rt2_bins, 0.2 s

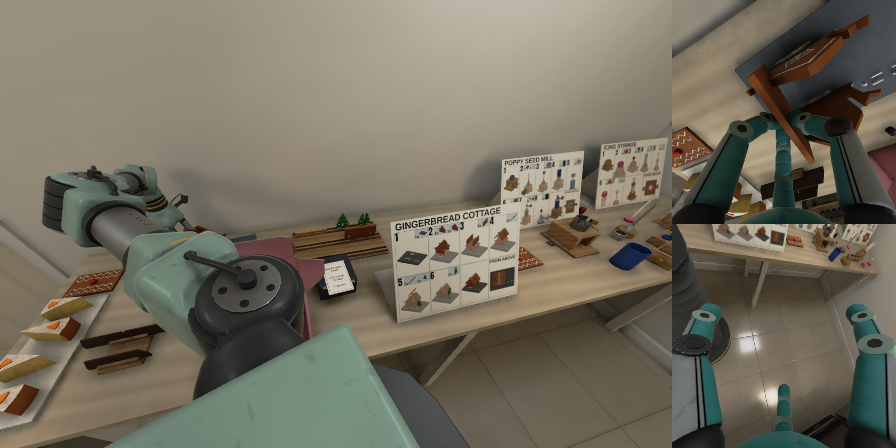R 233 -398 1253, 59 48 -65, 63 -78 0, 142, tips 0 -82 147, 71 41 147, -71 41 147. L -147 796 912, 3 0 -100, 98 -18 3, 2, tips 0 14 146, 4 -4 145, -6 -5 144. Base. Head 62 40. Camera 59 76 1447, 36 68 -64, 88 -47 0

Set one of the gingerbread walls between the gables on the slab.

0 128 128 128 128 128 128 0 128 128 128 128 128 128 128 128 128 128 128 124 127 129 128 228 128 128 128 128 128 128 128 128 128 128 128 128 128 128
